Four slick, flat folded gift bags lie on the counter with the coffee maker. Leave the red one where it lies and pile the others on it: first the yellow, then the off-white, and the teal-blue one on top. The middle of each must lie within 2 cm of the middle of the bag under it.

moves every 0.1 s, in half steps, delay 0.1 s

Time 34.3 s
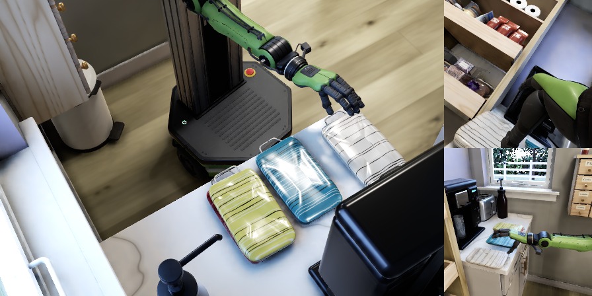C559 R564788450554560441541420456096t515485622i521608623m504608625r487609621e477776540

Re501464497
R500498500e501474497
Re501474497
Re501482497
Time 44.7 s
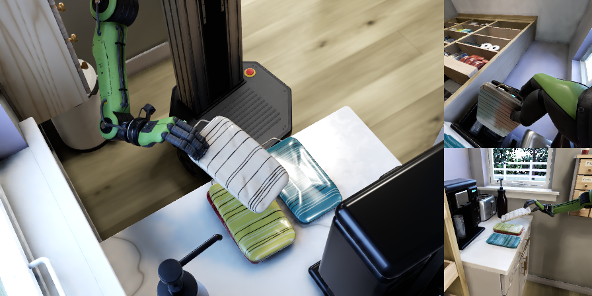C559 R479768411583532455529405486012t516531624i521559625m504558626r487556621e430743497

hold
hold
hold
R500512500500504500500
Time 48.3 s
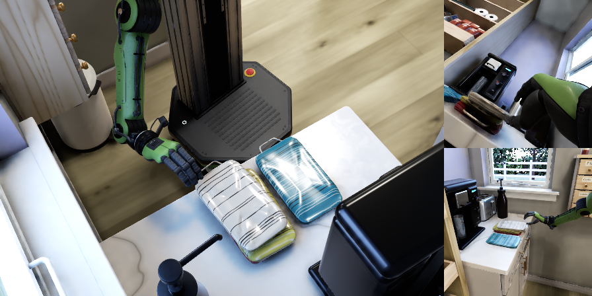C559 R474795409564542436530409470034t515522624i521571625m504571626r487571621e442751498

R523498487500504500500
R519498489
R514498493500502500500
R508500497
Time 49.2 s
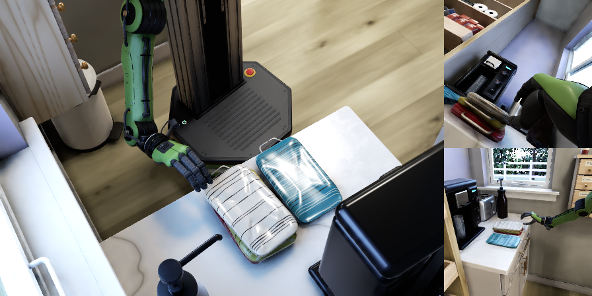C559 R480795406563542434529409470034t515522624i521571625m504571626r487571621e445752497

R505464515493486498500
R530456519493482498500
R556454525493480498500t500497500i500504500m500504500r500504500
R575458531495482498500
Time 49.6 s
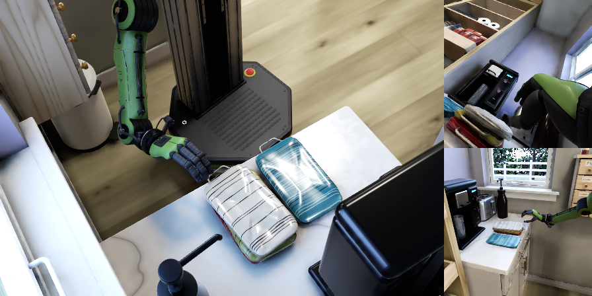C559 R481789408568538438530408476034t515522624i521571625m504571626r487571621e440751499

R587466537499486496500t500497500
R594474543504490499500t500493500i500507500m500506500r500506500
R593480545506496500500t500496500i500503500m500503500r500503500
R588490545510502503500t500489500i500510500m500510500r500510500
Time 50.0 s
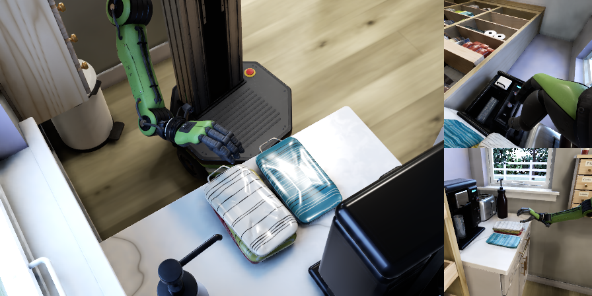C559 R501780416576536446531407481042t515518624i521576626m504576626r487576621e436753505

R583498542510506505500t500497500i500502500m500502500r500503500
R574512541512512510500t500490500i500510500m500509500r500510500
R564522537514516514500t500498500i500502500m500502500r500502500
R552530532513516519500t500490500i500510500m500510500r500510500
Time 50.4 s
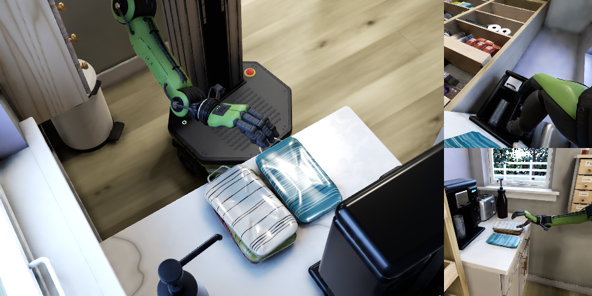C559 R519780425572544446534410472057t515511624i521583626m504583626r487584621e438759514

R542532528514516521500t500497500i500503500m500503500r500503500
R527528522512512517500t500489500i500511500m500511500r500510500
R516520515508508512500t500484499i500515499m500516500r500512500
R507512508505504507500t500477494i500522494m500523495r500523496
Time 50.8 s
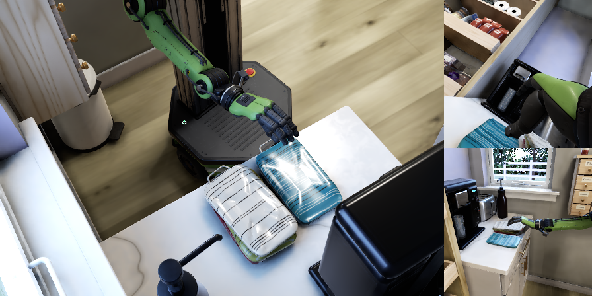C559 R528787431558558443541419459073t515503625i521591626m504591626r487592622e443764521

Ri500516494
Rt500490495i500508495r500511496
Rt500497498i500505496
Ri500504497
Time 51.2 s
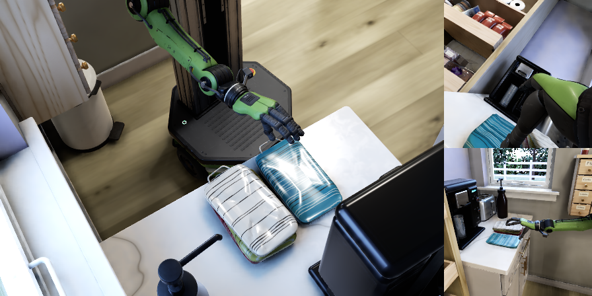C559 R528789432556561443543421457096t515481619i521610623m504613621r487614618e444765523

hold
R500504500
R499514498503502501500
R499522498505504502500
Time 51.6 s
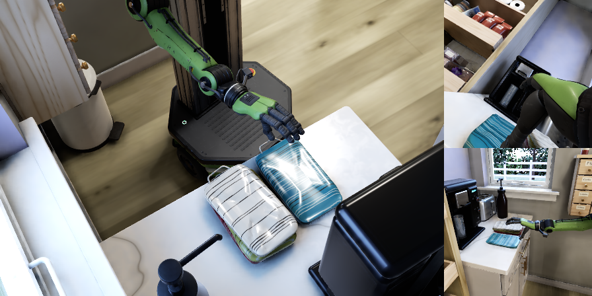C559 R528789432556561443543421457096t515480619i521613620m504614621r487614617e444765523

R499528498505504502500
R501524497504502501500
R499516498
R497508503
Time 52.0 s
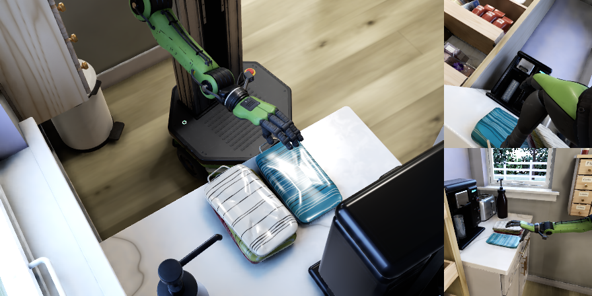C559 R528794432554563444543423453096t515480619i521614620m504614621r487614617e446766523

R493504511499498498500
R487502524499496498500
R479504537499492498500
R475504543497492499500
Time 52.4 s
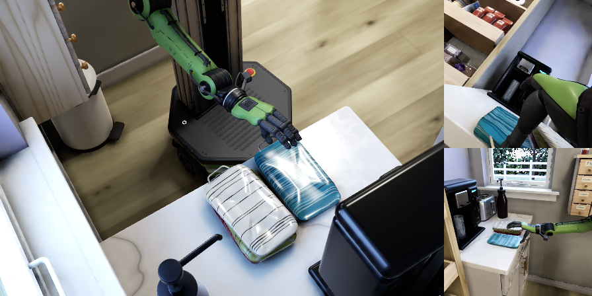C559 R527796434555563445543422454096t515480619i521614620m504614621r487614617e444766525

R477502538497492497500
R483498529499492496500
R488494519498494494500
R491486512494492494500
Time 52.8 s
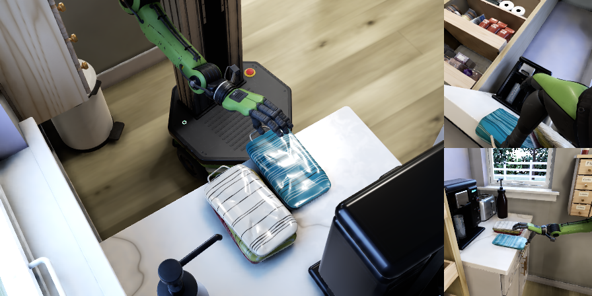C559 R522796442560561448544421458096t515480619i521614620m504614621r487614617e437764529

R490478508492492494500
R487478505490490497500t500502500i500499500r500497502
R482486502490492497500t500508503i500496502m500498501
R477496500493492498500t500504503i500496503m500495503r500495503
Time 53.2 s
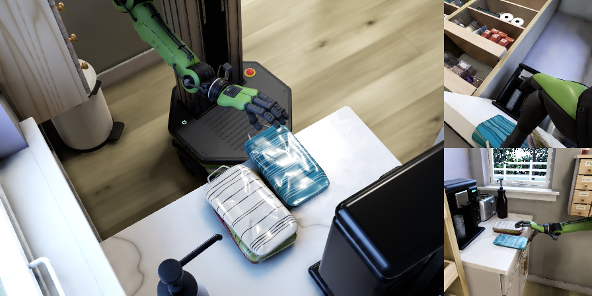C559 R520792444565556448543417465096t515481619i521613620m504614621r487614618e433762528

R475502501496494499500t500501502i500497502
R474504499496494501500t500501502i500495503m500495503r500495502
R474504499494494500500t500503501i500497501m501500500
R474506499494494500500t500507502i500494503m500498501r500495501
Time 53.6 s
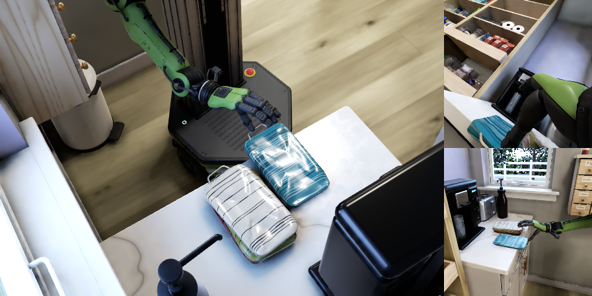C559 R515792444568553450545415471096t515484621i521609623m504609624r487609621e429759526

R476506498496496501500t500505502i500496502m500496501r500498501
R480506497498496501500t500508503i500497501m500497501r500498500
R485504499498496501500t500501500i500499500m500496500
R489502500498498501500t500499500i500501500m500498500
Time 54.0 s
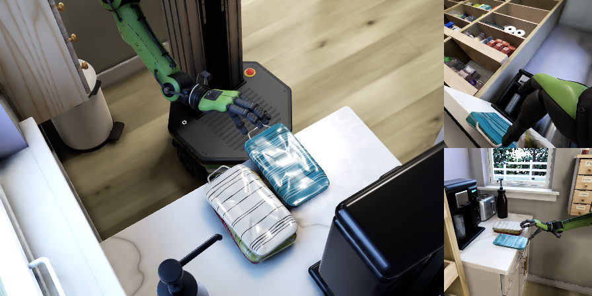C559 R510793444570552450546415475096t515491624i521603625m504606625r487605622e427757524

hold
R500500500
hold
hold
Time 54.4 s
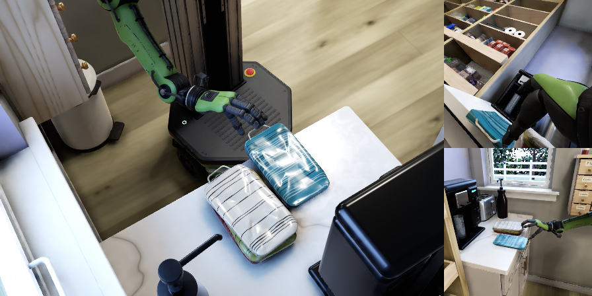C559 R508793444570552450546415476096t515490624i521602625m504604625r487604621e426757524

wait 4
R498502501
R498508501499500498500t500504501i500498500m500495500r500496500
R496514499499502496500i500497500
R496516499501502496500t500506500m500494500r500494500
R496518499501502496500i500502499
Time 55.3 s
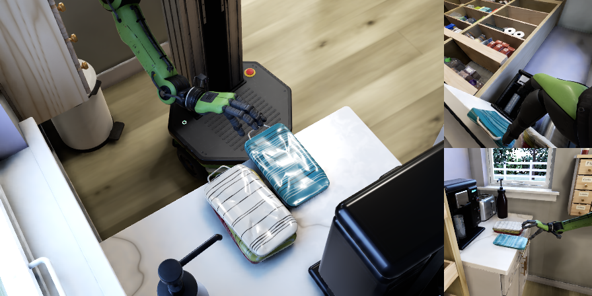C559 R508794444570551450545414477093t515492624i521599626m504601625r487602621e427758524

R494518500501502496500i500499498m500495500r500494500
R494518502i500498498
R494518502499502498500t500498500i500505499
R496520501499502496500t500509501i500501500m500494500r500497500
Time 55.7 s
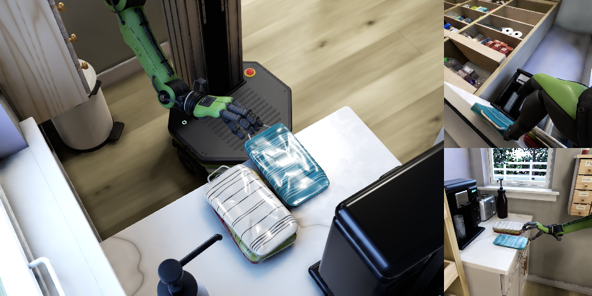C559 R507798444571548449542413475081t515498624i521594626m504595625r487595621e430759525

R496520499501502496500t500505500i500496499r500495500
R496518499501504497500t500508499i500492499m500495500r500495500
R496518499t500505499m500495500r500494500
R496518501499504498500t500502499i500495499
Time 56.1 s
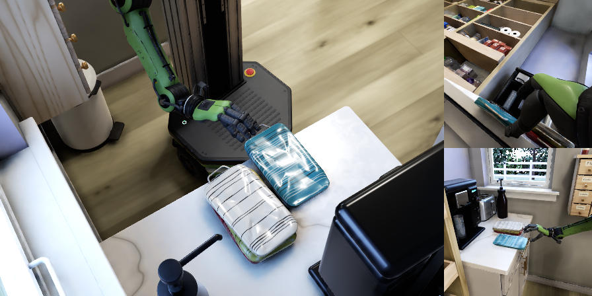C559 R506802444571547447539412475071t515503625i521591626m504589625r487590621e433761525

R498518501499504496500t500504500i500496500m500495500r500495500
R503516497499504496500t500504500i500495500
R508514493501504496500t500505500i500495500m500495500r500495500
R515510488501506496500t500504500
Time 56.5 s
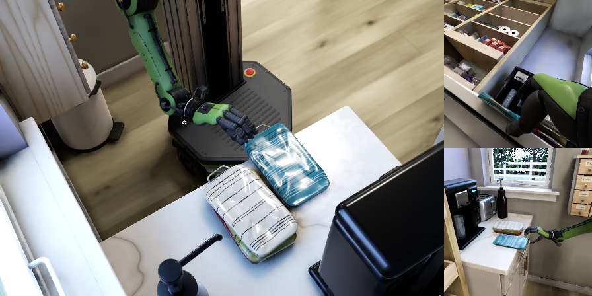C559 R505806443571544445536410474062t515508624i521587625m504584625r487584621e437763525

R521508486499506496500t500504500i500495500m500495500r500495500
R522506486499506496500t500504500i500495500r500496500
R522508486499506498500t500504500i500495500m500495500r500495500
R521506486499506498500t500504500i500495500r500496500
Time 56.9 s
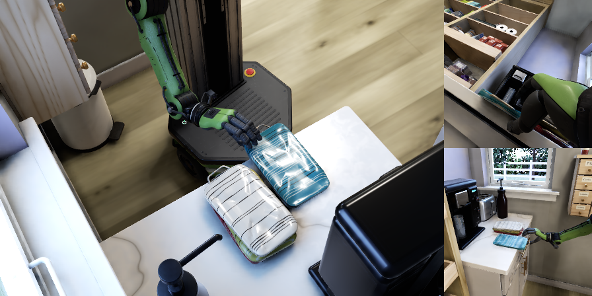C559 R509808440570542442532409474051t515513624i521581625m504579625r487579621e444765523

R515504488499504498500t500504500i500495500m500495500r500495500
R508502493499502498500t500504500i500495500m500495500r500495500
Rt500504500i500495500m500495500r500495500
R499498503497500499500t500504500i500495500m500495500r500496500
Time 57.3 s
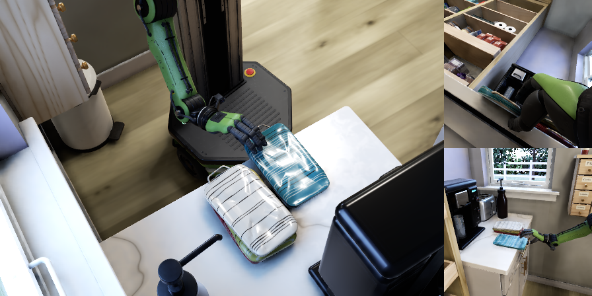C559 R512809438569540440530409473041t515518624i521574625m504573625r488573621e449766521

Rt500504500i500495500m500495500r500496500
R498494501497498497500t500504500i500495500m500495500r500496500
R498488501t500505500i500495500m500495500r500496500
R498484501499496496500t500505500i500495500m500495500r500496500
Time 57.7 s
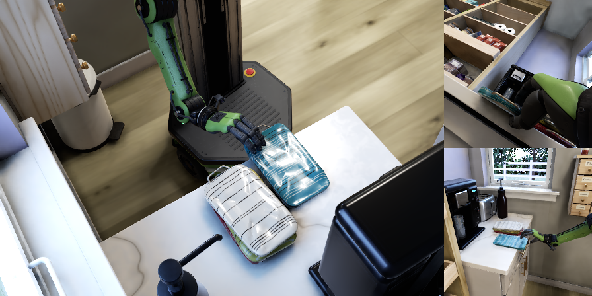C559 R512808438570538440529408475030t515522624i521568625m504567625r488568621e450766521

R496482501498496494500t500505500i500495500m500495500r500496500
R498482501496496495500t500505500i500495500m500495500r500496500
R499480498497496497500t500505500i500494500m500495500r500496500
R501478497499496496500t500505500i500494500m500495500r500496500
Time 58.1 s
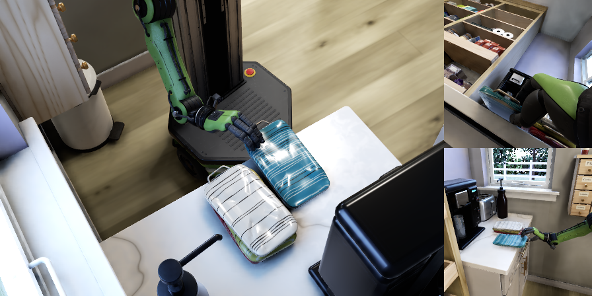C559 R512805438573535441527406478019t515528625i521562626m504561625r488563621e448765520

R501474497498494494500t499500500i500494500m499500500r500496500
R499460496497492491500t500507498i500496499m500499499r500493500
R499446496494488489500t501516495i500493497m500497498
R499432496492484488500t503523492i500491495m500494497
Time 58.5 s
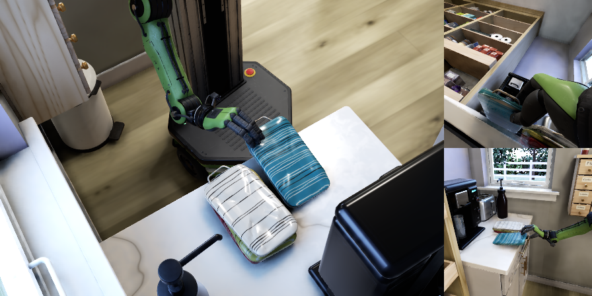C559 R512798438577531444524405481015t515528625i521558626m504559625r488558621e446764519

R499420496490480484500t502521493i499489495
R498416494490478484500i499487495m500494498r501496498
R497418492491478486500
R490426489494480489500
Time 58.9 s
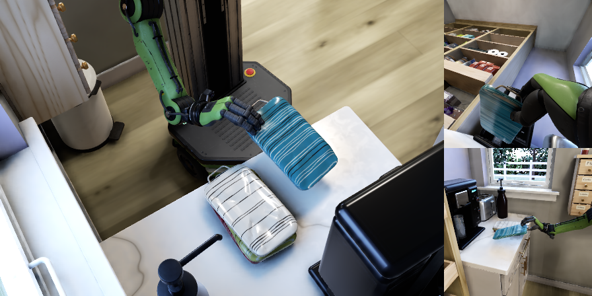C559 R512781437587519454516402490012t516532624i520560625m503558625r487556622e440761515

R478436480496482495500t500519494r500498499
R456456465497488503500
R434474451501494510500
R421486445503498514500
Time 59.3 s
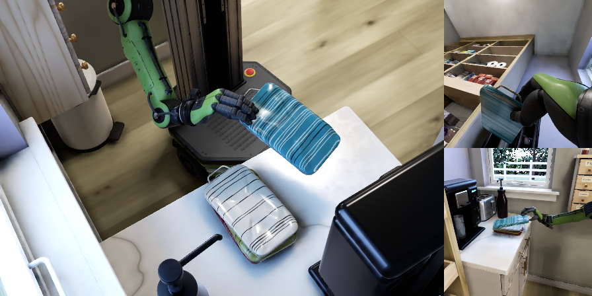C559 R508768434592514464513401495012t516531624i521559625m504558625r488556621e435754508

R416490443505502513500
R418490442505506513500
R424488447505510513500
R438492456503510509500
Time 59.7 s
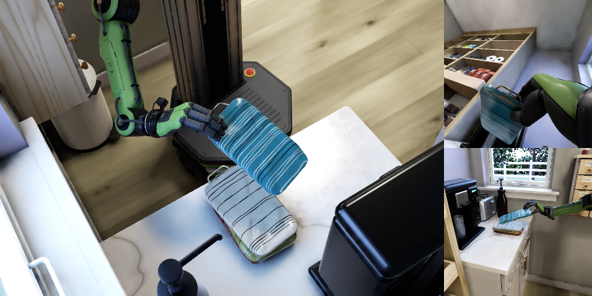C559 R489765421590526464524403491012t516531624i521559626m504558625r487556622e429745500

R453494470502508506500
R475498483501504504500
R494500494501502502500t499519493
hold
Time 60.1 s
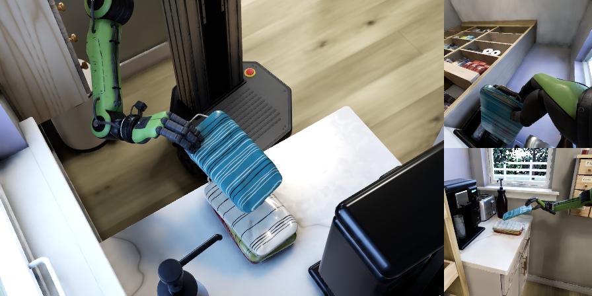C559 R478764414586531460529405488012t516531624i521559626m504558625r487556622e427741496

hold
hold
hold
R500510500500504500500
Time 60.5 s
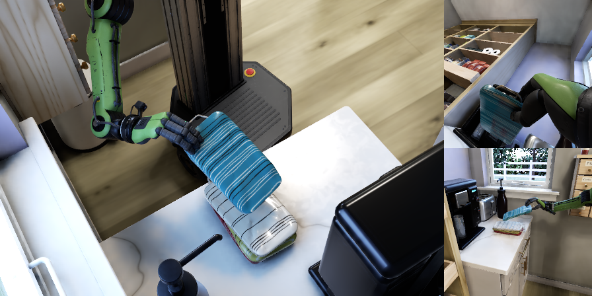C559 R478764414586531460529405488012t516532624i521559626m504558625r487556622e427741496

R502524499503508501500t499519494r501497499
R502540499503512501500
R502550499503514501500
R502554499503516503500
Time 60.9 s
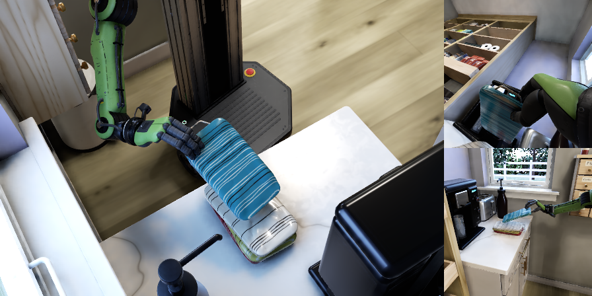C559 R478771413583532455529405485012t516531624i521559625m504558625r488556622e429743497

R502556499504516505500
R502556499504516505500
R501554497504516505500t499514496i500490497m501496498
R503550497504516505500t500505499i500497499m500498499r500499500
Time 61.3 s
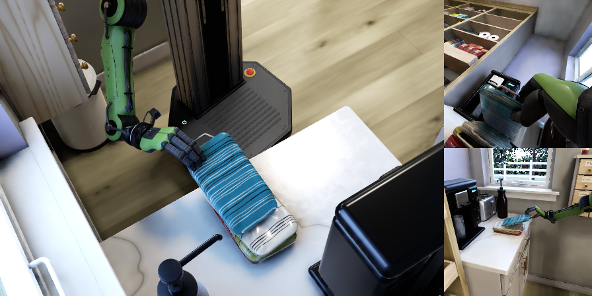C559 R478783413576536446529407479012t516531624i521559625m504558625r488556622e434748499

R504544499504514505500t500499500i500501500m500501500r500501500
R504536499504510505500t500499500i500503500m500502500r500502500
R504528499504508505500t500498499i500504500m500504500r500504500
R502524499501508504500t500497499i500505500m500505500r500505500
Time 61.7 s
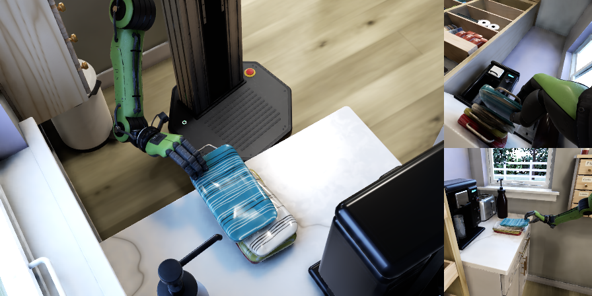C559 R478792412570540441530408473017t516528625i521561626m504559625r488557622e439751500

R502522499501506504500t500496500i500505500m500508500r500509500
R501516502503504501500t500497500m500505500
R494510502503502501500t500497500i500503500m500505500r500507500
R484504508501500502500t499500500i500502500m500502500
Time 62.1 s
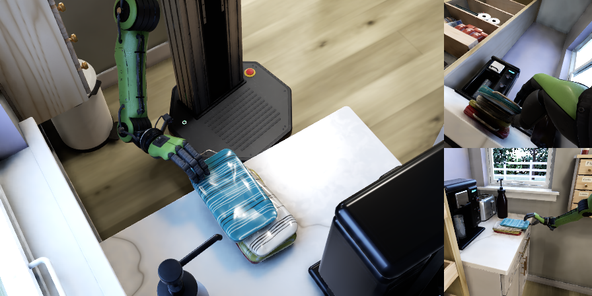C559 R478796412567542439530409471027t515525624i521566626m504567625r488566622e441753501

R473500514501496502500t500501500
R464498519501494502500
R461498520501494504500
R466492518501492502500
